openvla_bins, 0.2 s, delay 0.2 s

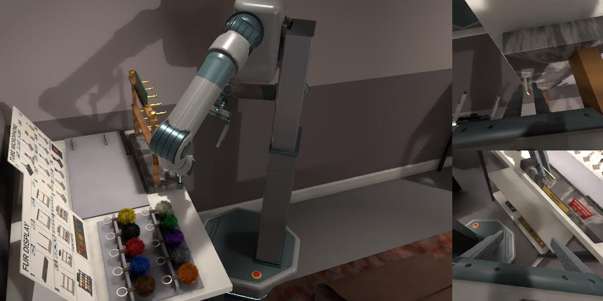R -99 -52 1932, -40 92 3, -88 -39 27, 128. L -244 48 1735, -34 -3 94, -93 16 -33, 24. Base. Camera 1828, 5 -84 -54

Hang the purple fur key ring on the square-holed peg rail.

128 128 128 128 128 128 255 138 125 105 128 128 128 48 128 128 128
